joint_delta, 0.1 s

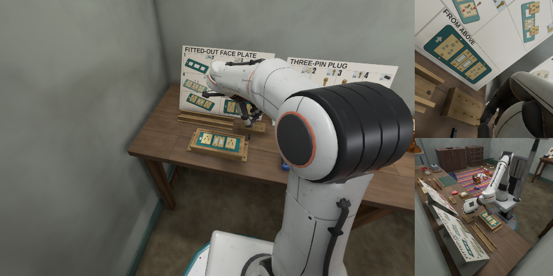R joints -26 16 100 -70 80 38, 597 81 68, -24 -42 -88, 90 -42 -5, 0, tips 24 56 155, 26 75 157, 9 62 100, -14 57 89, -31 56 80. Torso joints 342. Base. Camera 18 172 606, 65 13 -75, 20 -98 0

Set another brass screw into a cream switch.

R449475532507531524500t500502499i500498499m500500500r500500501l500500500 B500500500
